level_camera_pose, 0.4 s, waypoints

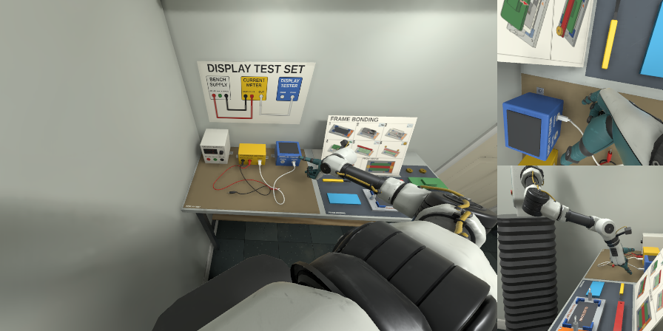R 276 620 557, -70 41 59, 46 88 -7, 69, tips 15 -10 124, 15 104 124, 6 44 74, -10 40 66, -21 39 60. Base. Head -28 48. Camera 704, 0 74 67, 100 0 0
R569655389430541559546588493069t500500500i500500500m500500500r500500500l500500500 B500500500 E500500

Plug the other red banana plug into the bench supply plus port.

R569654390430540559547588495072t500498500i500501499
